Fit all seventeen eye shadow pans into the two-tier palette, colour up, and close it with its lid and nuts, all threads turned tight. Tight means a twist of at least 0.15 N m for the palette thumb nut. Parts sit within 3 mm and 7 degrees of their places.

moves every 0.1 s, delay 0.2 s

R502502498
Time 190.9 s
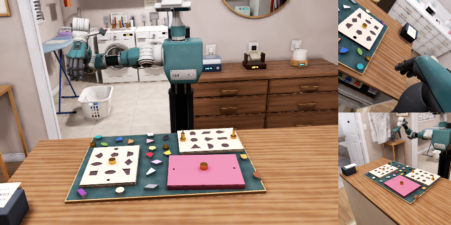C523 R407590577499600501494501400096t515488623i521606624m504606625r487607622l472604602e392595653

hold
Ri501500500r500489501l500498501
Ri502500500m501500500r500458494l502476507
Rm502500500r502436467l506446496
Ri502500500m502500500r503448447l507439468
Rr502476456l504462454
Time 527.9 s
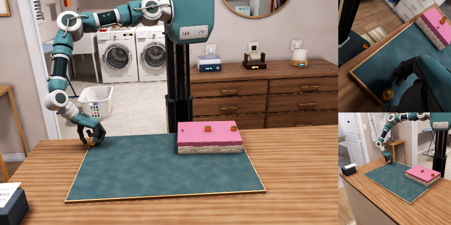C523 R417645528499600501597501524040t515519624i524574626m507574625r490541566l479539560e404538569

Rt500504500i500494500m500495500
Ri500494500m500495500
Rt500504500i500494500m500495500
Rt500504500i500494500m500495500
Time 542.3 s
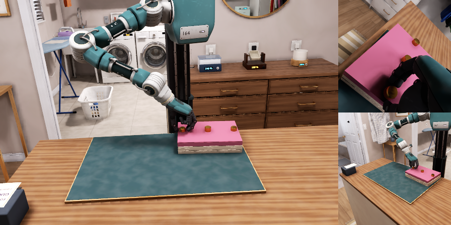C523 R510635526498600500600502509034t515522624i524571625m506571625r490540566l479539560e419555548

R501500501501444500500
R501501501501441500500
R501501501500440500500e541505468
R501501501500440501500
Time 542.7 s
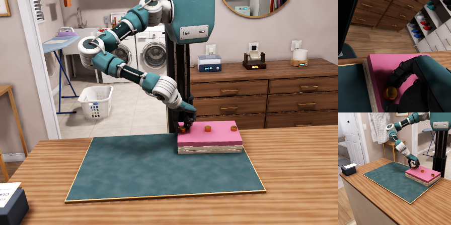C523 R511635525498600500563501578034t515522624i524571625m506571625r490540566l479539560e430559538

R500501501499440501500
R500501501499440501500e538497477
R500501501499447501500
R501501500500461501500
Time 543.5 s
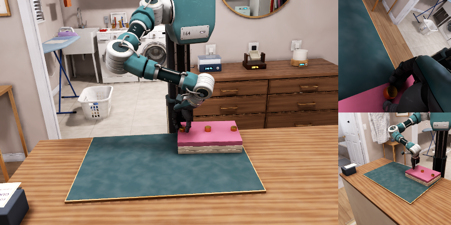C523 R510635525498600500437499578034t515522624i524571625m506571625r490540566l479539560e457561522

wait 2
Rt500501500i500499500m500498500
Rt500504500i500496500m500495500
Rm500495500
Ri500496500m500495500
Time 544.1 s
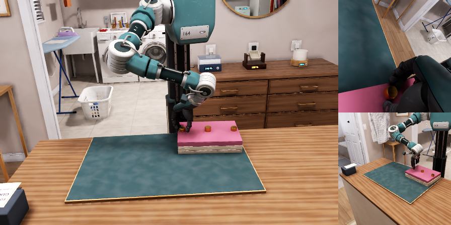C523 R510635525498600499428499569033t515523624i524571625m506570625r490540566l479539560e459560521

Rt500503500i500496500m500495500
Ri500496500m500495500
R500501501t500503500i500496500m500499499
Rt500503500i500496500m500500499
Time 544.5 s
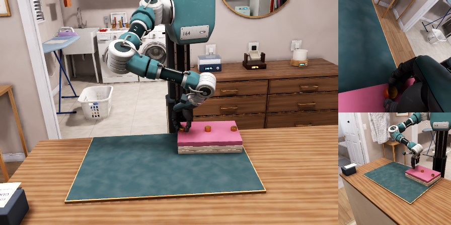C523 R510635525498600499428499569024t515527624i524566625m506564626r490540566l479539560e459560521

Rt500499500i500496500
Rt500502500i500499500m500498500
Rt501509498i499496499m500494499r500500498l500501498
Rt501517495i498493497m499491497r500500497l501500497
Rt502519494i498491497m499491496
Rt501512497i499494498m500494497r500500497l501500497
Rr500500497
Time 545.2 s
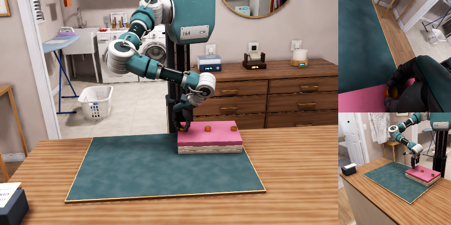C523 R510635525498600499428499569018t515530624i524562625m506562625r490540564l479539558e459560521

Rl500500497
R501500501500501500500r500500497l500500498
R501500501500512500500
R501500501500525500500t500511497r500501497l500501498
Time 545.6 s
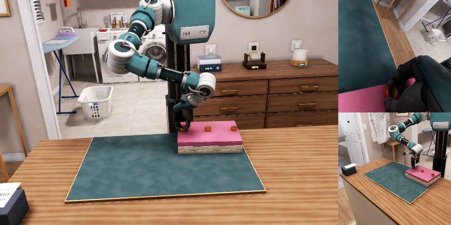C523 R510635525498600499428499569017t515530624i524562625m507562625r490540561l479539555e459561521

R501500501500541500500e479499509
R501500501500552500500
R501500501500558500500i499495498r499501499l500501499
R501500501500557500500e460496522
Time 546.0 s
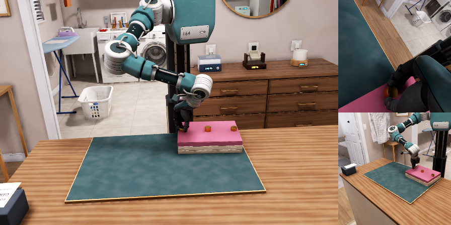C523 R510635525498600499447500584017t515530624i524562625m507563625r491540558l479540553e454561524

R501500501500545500500
R501500501500530500500t502512496m499493497r500501499l500501499
R501500501500521500500t502511497
R501500501499519500500r500502499
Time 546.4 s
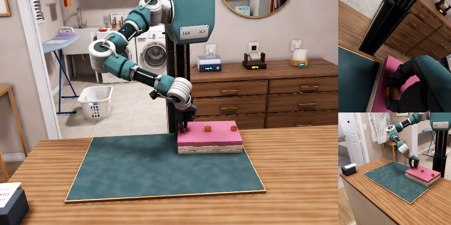C523 R510635525498600500530501596017t514530624i524562625m507563625r490541557l478541552e440561531

R501500501499519500500
R501500501500521500500
R501500501500534500500
R501500501500548500500e468486526
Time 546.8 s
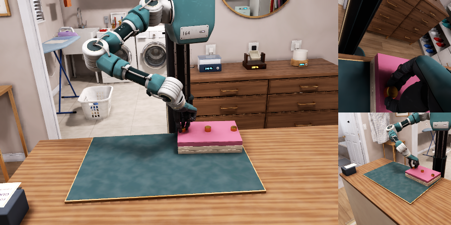C523 R510635525498600500556501583017t515530624i524562625m506562625r490543556l478542551e433560536

R501500502499550500500
R501500501499545500500t501512497
R501500501500542499500t501514495i499494498m500492497e480494524
R501500501500540499500t502516495i499493498e483505528
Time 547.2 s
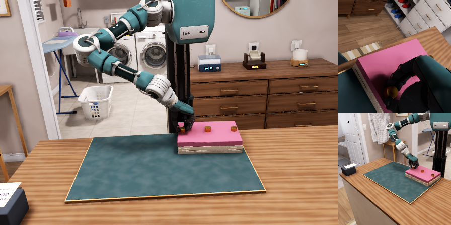C523 R510635526498600500593502537017t515530624i524562625m506562625r490543556l478542551e423557544

R502500502500539500500t501511497i499495499m500494498e487514530
R502500502500539500500t502514496i499494499m500492497e491519530
R501500501500540500500t502516495i499493498m500491496
R501500501500541500500t503517495
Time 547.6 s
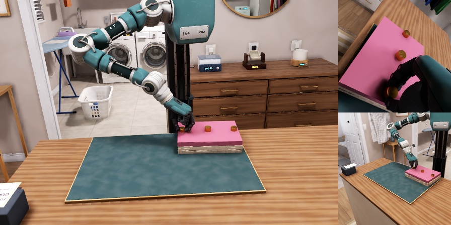C523 R511635526499600501598501480017t514530624i524561625m506562625r490543556l478542551e416559555

R502500501500542501500
R502500501500549501500
R501500501500556501500
R501500500499560500500
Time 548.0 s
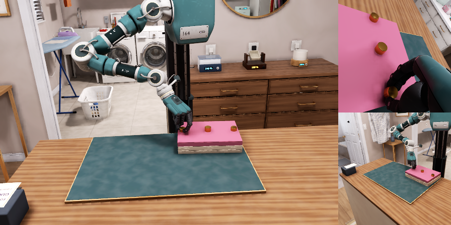C523 R511635526500600501572501430016t514530624i524561625m506562625r490543556l478542551e417569564

R501500500500558501500
R501500501500545501500
R501500501500531501500t504517494
R501500501501522501500
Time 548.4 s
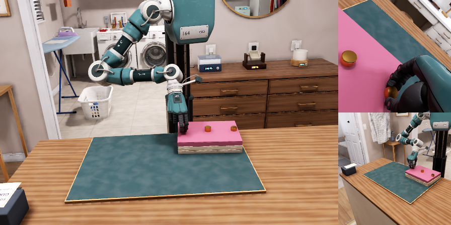C523 R512635526501600500500500400016t514530624i524561625m506562625r490543556l478542551e431592574

R501500501501518501500e522513498
R501500500501511501500t503515496
Rt502511497i498495498m500493497
hold
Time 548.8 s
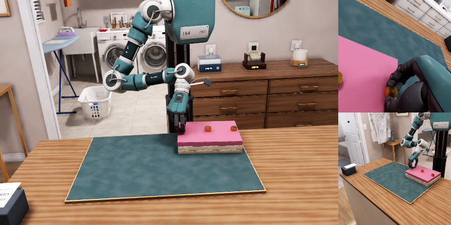C523 R512635525501600499464500407016t515531624i524561625m506562625r490543556l478542551e443601577

R501500501
Rt502509498i499496499m499495498
Rt500503500i500499500m500498500
Rt500499500i501500500m500501500
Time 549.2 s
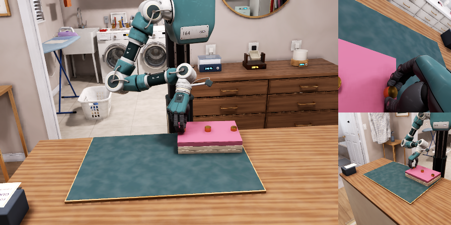C523 R512635525500600500461500408017t515530624i524562625m507562625r490543556l478542551e444602576

Rt500499500i500501500
R501501500t500498500i500502500m500502500
Rt500498500i499502500m500502500
Rt500495500i500506500m500506500r500499501l500499501
Ri500506500r500499502
Rr500498506l501498505
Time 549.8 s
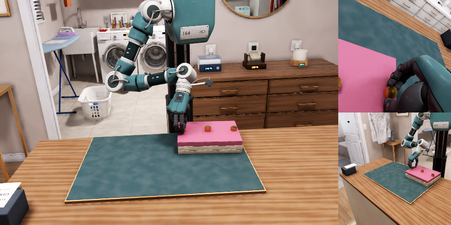C523 R512634525500600500461500408022t515528624i524564625m506565625r490543556l478542551e444602576

Rm500502500r500499504l501499503
R501501500500498500500t500499500r500499507l500500504
R501501500499487500500r500499505l500499504
R501501500499473500500
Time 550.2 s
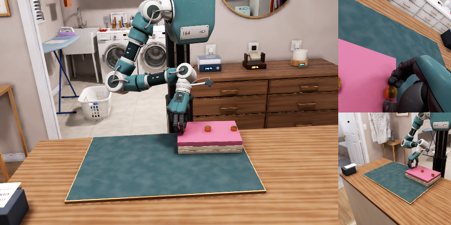C523 R512634525500600500461500408032t515524624i524570625m506570625r490541561l478540555e444602576

R501501500500458500500l501499503
R501501501500447500500r500500501e446447482
R501501501500442500500
R501501501501442500500
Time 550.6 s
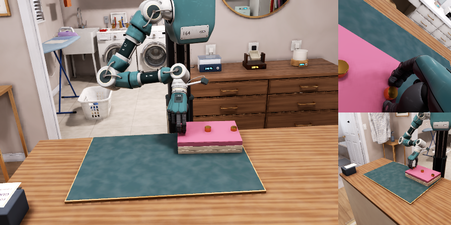C523 R512635525500600500495500400033t515523624i524570625m506571625r490540566l478539559e433594574

R501500500501447499500
R501500500500452499500
R501500500500456499500
R502500499500459499500
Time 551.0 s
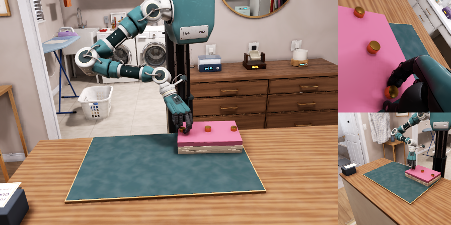C523 R511635526498600501568502427033t515523624i524570625m506571625r490540566l479539559e417571565

R502500499500462499500e502477477
R501501499500463499500
R501501499500462500500
R502500500501459500500
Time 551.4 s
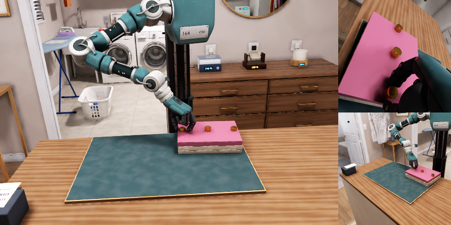C523 R511635526498600500597502478033t515523624i524570625m506571625r490540566l479539559e416561556

R502500501501456500500
R502501501500450499500
R502501501500444499500
R501500500500441500500
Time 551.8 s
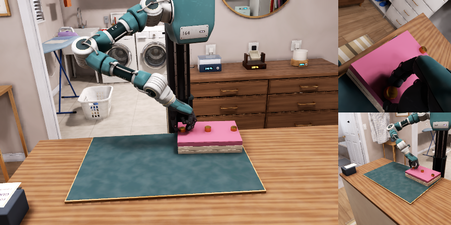C523 R511635526498600500594502534033t515523624i524570625m506571625r490540566l479539559e422561548

R501500500500440501500
R501501501500440501500e541502468
R501501501500440501500e540495469
R500501501499440501500
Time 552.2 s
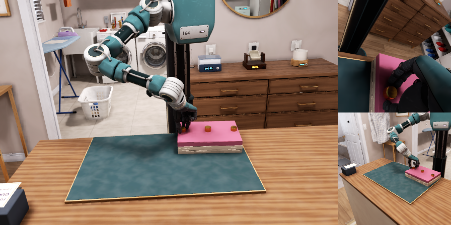C523 R511635525499600500539501592033t515523624i524570625m506571625r490540566l479539559e437566536

R500501501499445501500
R500501501499458501500e523493485
R501501501500471501500e516487486
R501501501500479500500e512486488
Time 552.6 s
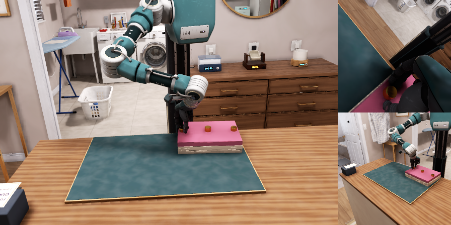C523 R510635525499600499457500590033t515523624i524570625m506571625r490540566l479539559e453566526

R501501501500484500500
hold
hold
R501500501499500500500t500501500i500499500m500499500
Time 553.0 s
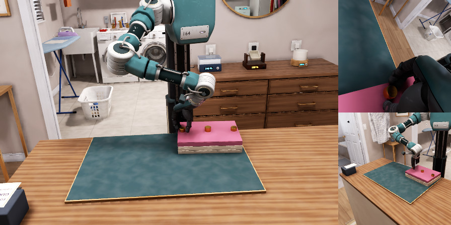C523 R510635525499600499429500571033t515523624i524570625m506571625r490540566l479539559e458562522

R500501501t500505500i500495500m500495500
hold
Rt500505500i500495500m500495500
Rt500504500i500495500m500495500
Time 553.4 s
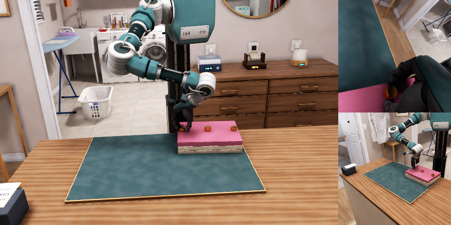C523 R510635525499600499428500569030t515524624i524569625m506569625r490540566l479539559e458562522

Rt500504500i500495500m500495500
Rt500499500i500495500m500495500
Ri499500500m500497500
Rt500507498i499496498m500498498r500500499
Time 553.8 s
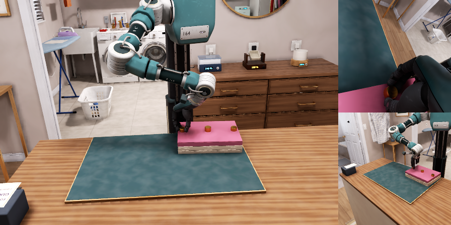C523 R510635525499600499428500569019t515529625i524563626m506563626r490540566l479539559e458562522

Rt501516496i498493498m500495497r500500497l500500498
Rt501518495i499491497m499493496l501500497
Rt501513497i499492498m499494498r500500497
Rr500500497l501501497
Rm500494498r500500497
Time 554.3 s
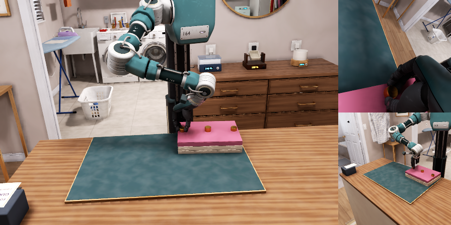C523 R510635525499600499428500569017t515531624i524562625m506562625r490540564l479539557e458562522

Rt502513496r500500497l500500498
R501500501500509501500t502514496r500500497l500500498
R501500501500523501500i498491497m500494497l500500498
R500501501500538500500r500501497l500501498
